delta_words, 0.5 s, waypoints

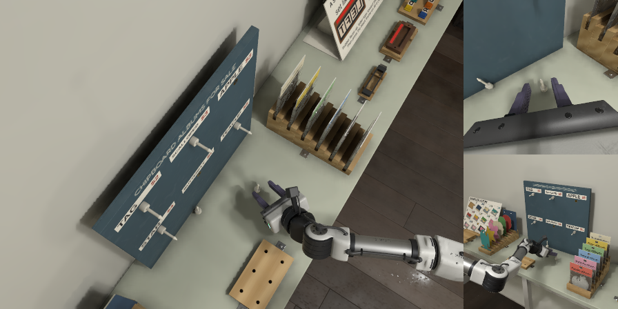R 83 1086 332, -48 53 69, 82 -1 58, 41. Base. Camera 1162, 0 93 37, 100 0 0

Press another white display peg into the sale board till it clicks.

R left 9 down 30 away 14 cw 1 close 8
